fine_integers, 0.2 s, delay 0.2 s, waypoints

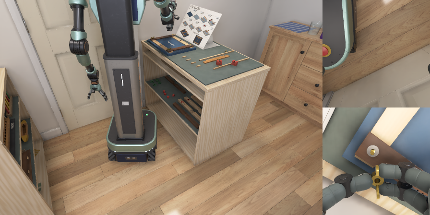R 620 -335 880, 0 0 -100, -93 37 0, 4, tips 0 -13 129, 12 9 130, -12 9 130. L 81 287 488, -1 6 -100, 3 100 6, 126, tips 0 75 145, 12 -74 147, -12 -74 147. Base. Camera -1280 -249 1480, 78 0 -62, 0 -100 0
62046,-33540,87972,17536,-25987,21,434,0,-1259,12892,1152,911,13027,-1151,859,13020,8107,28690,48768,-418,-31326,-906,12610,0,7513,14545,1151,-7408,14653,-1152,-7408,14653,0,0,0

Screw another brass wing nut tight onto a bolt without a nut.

61846,-33740,87972,17385,-26141,-3,0,0,-783,12677,1151,432,12797,-1152,393,12797,7907,28490,48768,-364,-31356,-943,12610,0,7516,14543,1152,-7410,14652,-1151,-7410,14652,0,0,0
